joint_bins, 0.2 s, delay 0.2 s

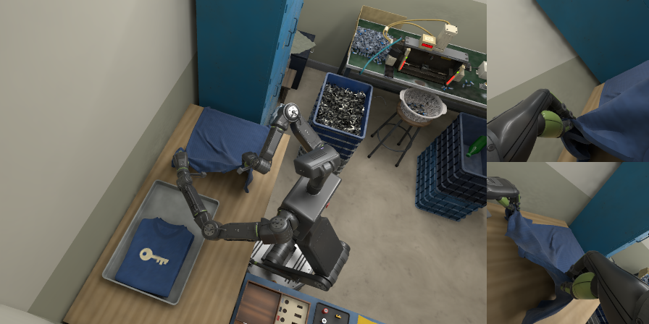R joints 121 7 -102 117 -94 101 -42, 385 -14 1010, 8 -5 -100, 84 -54 9, 0, tips 15 41 125, 22 53 126, 3 47 125, -12 47 121, -28 49 109. L joints 63 31 -59 63 104 -24 -43, 712 109 926, 46 -41 -78, -58 53 -62, 0, tips 12 -43 124, 22 -49 125, 3 -52 126, -12 -47 122, -28 -48 109. Torso joints 368. Base. Camera -26 813 2490, 25 -48 -84, -81 -58 9

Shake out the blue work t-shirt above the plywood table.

130 128 128 135 131 128 135 0 128 128 128 128 128 128 128 128 128 128 128 128 128 128 128 118 136 124 143 122 139 134 0 128 128 128 128 128 128 128 128 128 128 128 128 128 128 128 129 128 128 128
